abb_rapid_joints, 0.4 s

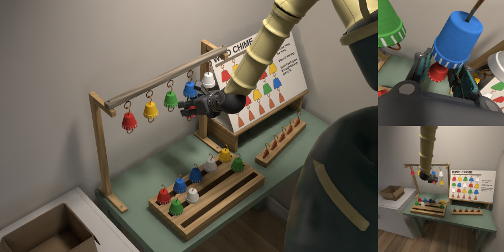R joints 122 10 21 113 13 44 -30, 832 -85 298, 81 12 -58, 14 -99 0, 45. Torso joints 826. Camera -308 685 1403, 63 -42 -66, -55 -83 1
MoveAbsJ [122.3,9.6,20.5,113.0,12.7,44.3,-30.1], vmax, fine, tool0;
g_MoveTo 44.7;
Set_torso [826.0];

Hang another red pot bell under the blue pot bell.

MoveAbsJ [121.0,9.4,20.4,112.5,12.0,45.4,-29.9], vmax, fine, tool0;
g_MoveTo 62.8;
